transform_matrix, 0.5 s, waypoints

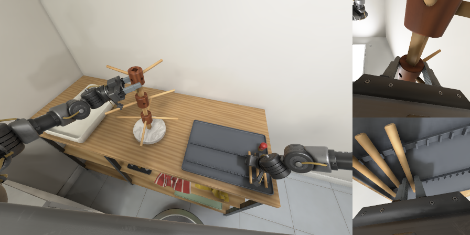R 444 -352 25, 44 -3 -90, 19 98 6, 17. L 607 215 374, 31 -91 27, 94 33 0, 57. Base. Camera 126 7 727, 64 6 -77, 9 -100 0
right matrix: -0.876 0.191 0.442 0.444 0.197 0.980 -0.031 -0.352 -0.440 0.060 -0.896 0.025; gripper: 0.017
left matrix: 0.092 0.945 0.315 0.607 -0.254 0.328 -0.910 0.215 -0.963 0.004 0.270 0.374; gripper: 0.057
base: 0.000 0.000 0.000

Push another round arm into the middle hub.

right matrix: -0.877 0.191 0.441 0.444 0.197 0.980 -0.032 -0.349 -0.438 0.059 -0.897 0.046; gripper: 0.000
left matrix: 0.091 0.945 0.314 0.608 -0.261 0.327 -0.908 0.215 -0.961 0.000 0.276 0.370; gripper: 0.047
